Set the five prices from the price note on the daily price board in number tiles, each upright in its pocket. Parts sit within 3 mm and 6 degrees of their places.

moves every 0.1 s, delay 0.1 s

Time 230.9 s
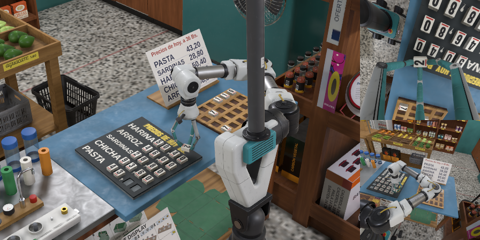C535 R503833679501600500437501577026t500475699i522514700m494503699e571773728

R429499448500459501500
R429499449500459501500
R429499449500459501500
R430498449500460501500
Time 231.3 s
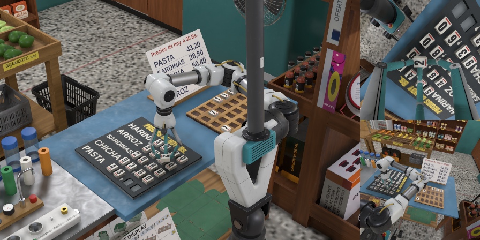C535 R481833664501600500409501542026t500475699i522514700m494503699e544773718

R433499451500461501500
R437499454500464502500
R446502461500469502500
R456503468500474502500
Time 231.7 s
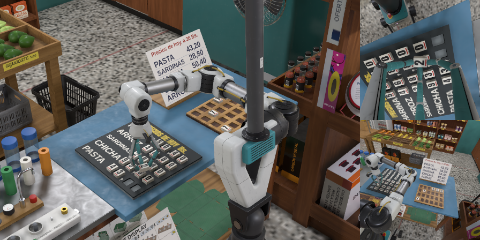C535 R459833649501600500400501502026t500475699i522514700m494503699e524771704

R469506477500481501500
R479507484500488501500
R489506491
R495503495500497501500
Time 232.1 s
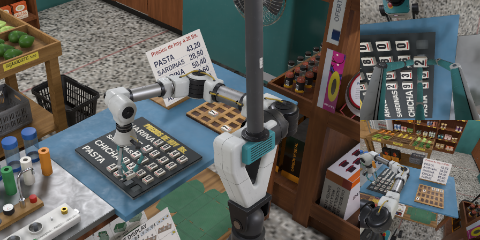C535 R449835642501600500402501481026t500475699i522514700m494503699e518771697

hold
hold
hold
hold
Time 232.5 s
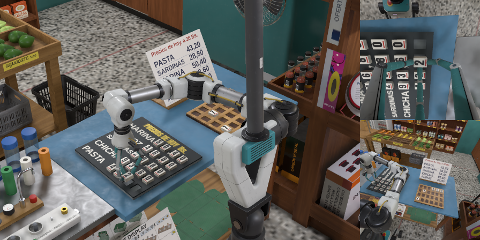C535 R448835642500600500402500480026t500475699i522514700m494503699e517771697

hold
R501500499
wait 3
R500503498500499500500
R500507498
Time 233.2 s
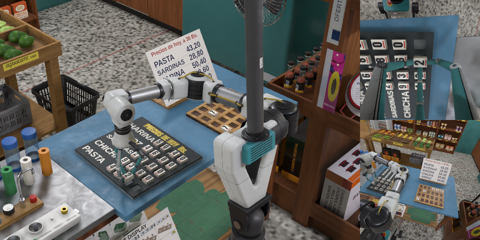C535 R448836642500600500402500479026t500475699i522514700m494503699e518772697

R500509498
R500508498
R500507498
R500506498
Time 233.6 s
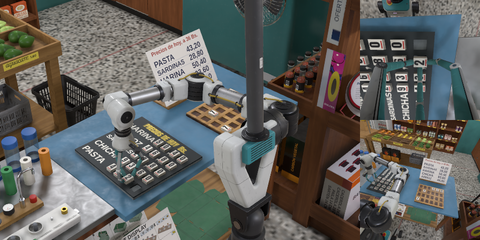C535 R448838641500600500402500479026t500475699i522514700m494503699e518773697

R500505498
R500505499
hold
hold
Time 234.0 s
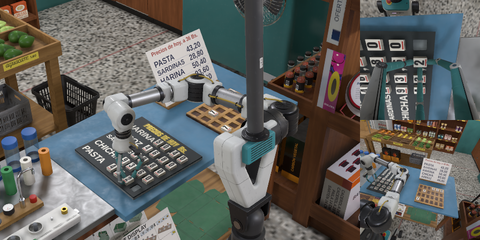C535 R448841641500600500402500479026t500474699i522514700m494503699e518774697

hold
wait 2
Rt500492500i507504500m500500501
Rt500488500i511506500m500500501
Rt500485500i513508500m500500499
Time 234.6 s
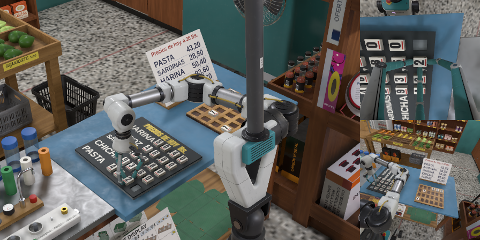C535 R448841641500600500402500479035t500467698i528517700m494503700e518774697

Rt500497500i504503500
Rt500506500i496498500
Rt500510500i490494500
Ri489493500m500500501
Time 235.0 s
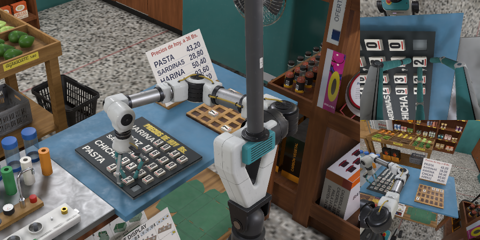C535 R448841641500600500402500479035t500469698i529518700m494503699e518774697

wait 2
Rt500503500i497499500
Rt500505500
Rt500506500i498499500m501500499
hold
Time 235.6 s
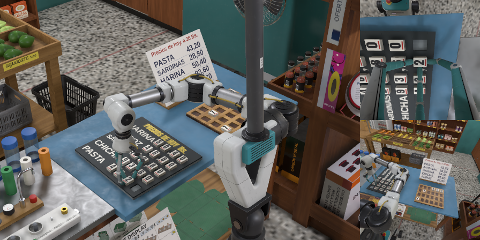C535 R449841641500600500402500479028t500474699i524515700m494504699e518774697

Ri498498500m501499499
hold
R499494498t500503499m501498500
R499490498
R500489498
R500492498t500504499i497498499m502498500
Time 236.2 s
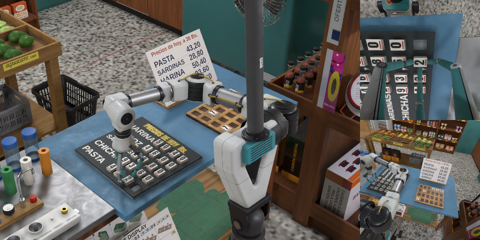C535 R448839641500600500402500479028t500474699i524515701m494503700e518774697

hold
hold
hold
R503493503500502500500t500502500i499499500m500500499
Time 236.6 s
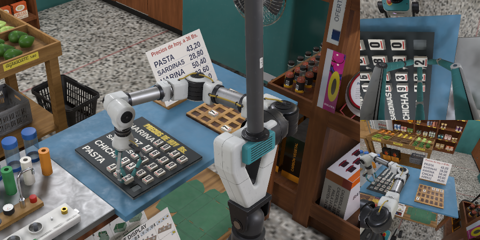C535 R448838641500600500402500479028t500474699i524516700m494503700e518773697

R507488509500505500500t500499500i500500501m500500499
R515485520500511500500i501500500m499500500
R524488531500518500500t500498500i501501500m498501501
R534492545500526500500t500498500i502501499
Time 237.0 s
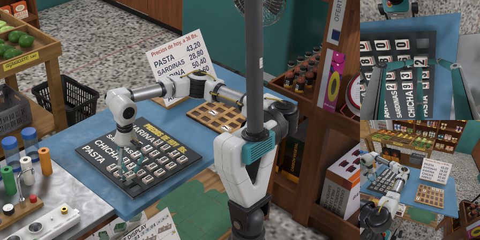C535 R452834646500600500401500488031t500473699i525517701m493503700e522771701

R543496557500533499500t500497500i503501500m497502500
R548497565500537499500t500497500i502500499m493504499
R551499568500539499500t500499500i499498499m490506499
R552499568500539499500t500501500i497497499m487508499
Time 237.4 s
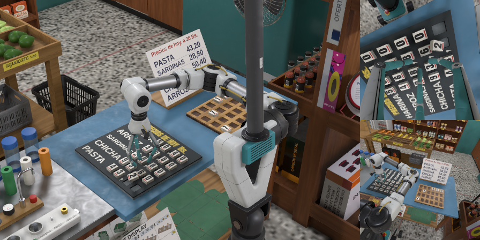C535 R464833663499600500402500520038t500469699i527517700m488506700e534771712

R552499568500539499500t500503501i497497500m491506500
R551499568500539499500
R551499568501540499500t500502500
R551499568501540499500
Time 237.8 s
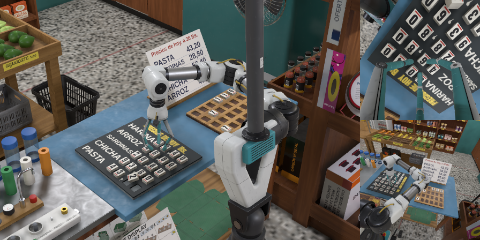C535 R483834687500600499423500564042t500472700i524514700m477513699e562773726

R551499569501540499500
R551499569500539499500
R551499569500539500500
R551499568500539500500
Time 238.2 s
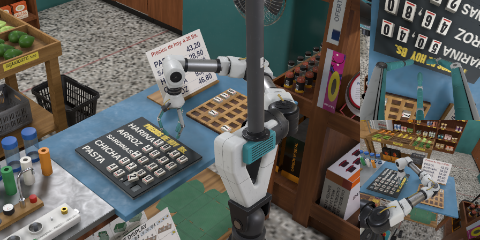C535 R499834709500600499457501590041t500473699i524514700m477513699e585773730

R551499568501540500500
R551499569501540499500
R551498569501540499500
R551498569500539499500
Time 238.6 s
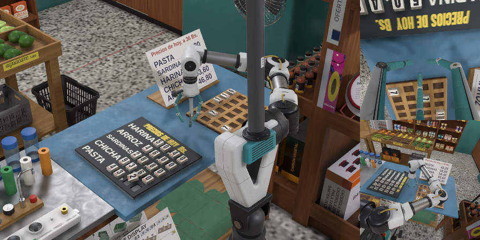C535 R515834731500600500499500600041t500473699i524514700m477513699e603773729

R551498568500539500500e543495492
R551499568501539500500
R551499569501540500500
R551499569501540499500
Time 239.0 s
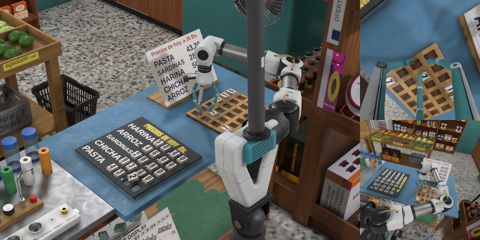C535 R531834753500600499541501591041t500473699i524514700m477513699e616771726

R551498569501540499500
R551498568501539499500
R551498567501539500500
R550499565501537500500
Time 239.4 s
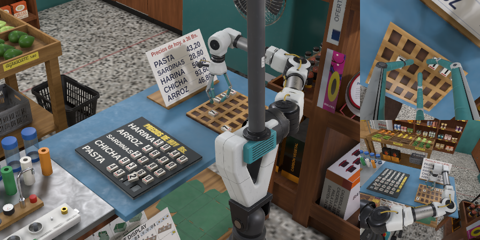C535 R548834775500600499576501565041t500473699i524514700m477513699e621771725

R546499561501535500500
R539500552501530499500
R532501542501525499500
R523503529502518499500
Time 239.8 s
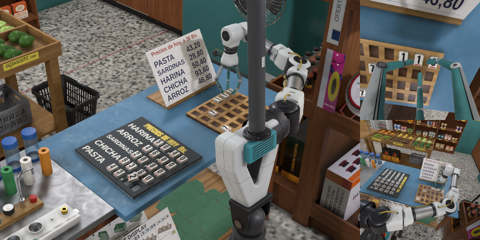C535 R560834792500600499592501538041t500473699i524514700m477513699e620770725

R515504519502512500500
R508504509
hold
R501500500
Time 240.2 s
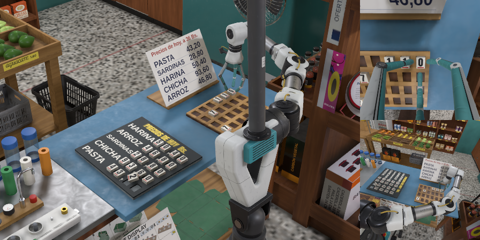C535 R565836799500600500597500525041t500473699i524514700m477513699e618770726

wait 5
R499497498
hold
hold
hold
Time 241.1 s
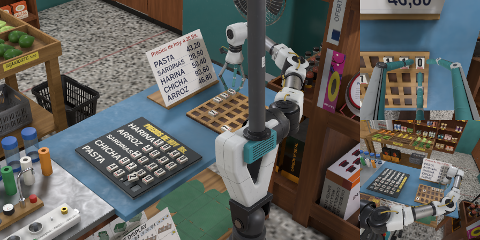C535 R565836799500600500597500525041t500473699i524514700m477513699e618770726

hold
R501500498
R502503498500501500500
R502507498
R501510498
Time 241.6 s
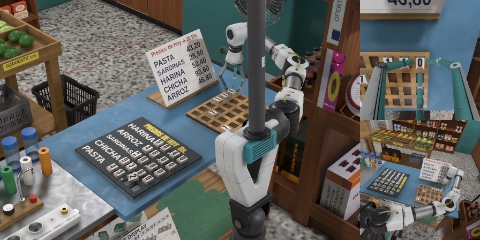C535 R565836799500600500597500525041t500473699i524514700m477513699e618770726

R501510498
R500509498
R500505498
hold
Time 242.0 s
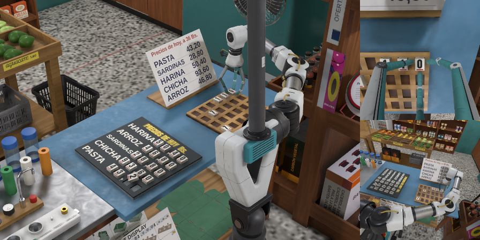C535 R566840799500600500597500524041t500473699i524514700m477513699e618772726

hold
hold
Rt500507500i494496500m506497500
hold
hold
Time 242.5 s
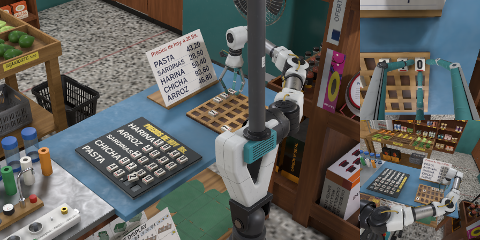C535 R565840799500600500597500524032t500478699i520511700m481511699e618772726

Rt500503500i496498499
Rt500504500i494497499m502498500
Rt500506500i492495498m503497500
Rt500506499i491494497m505496499
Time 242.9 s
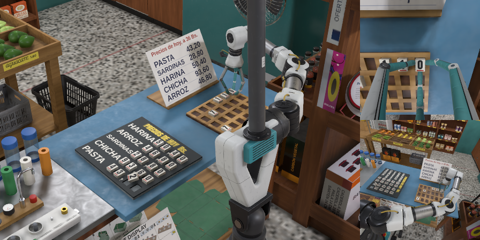C535 R565840799500600500597500524030t500479700i518512700m481511700e618772726

Rt500507498i491492496m506496498
Ri490491496m507496498
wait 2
R500492498
R500485498
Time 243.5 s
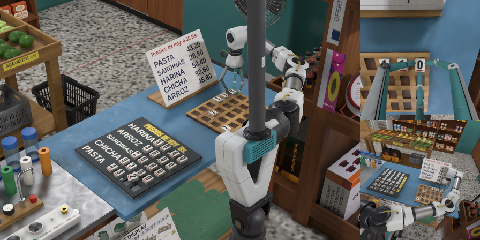C535 R565840799500600500597500524029t500479700i518511700m482510700e618772726

R497480494500501500500
R494479488500503500500
R486483476500506500500
R479487464500509500500e509496498
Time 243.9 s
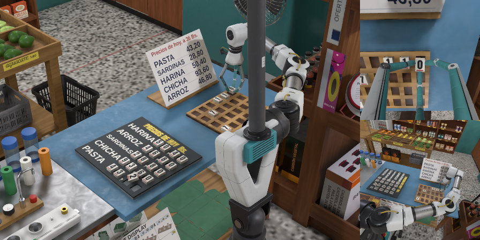C535 R565836798500600500597500523029t500479700i518511700m482510700e619771726

R469491449500513500500
R461495436500517500500
R456497427499519500500
R454499424499520500500
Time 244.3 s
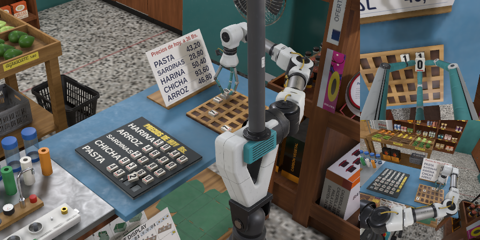C535 R554833782500600501600500509029t500479700i518511700m482510700e623770724

R453499423499521500500
R453499423499521500500
R453498423499521500500
R454498423499521500500
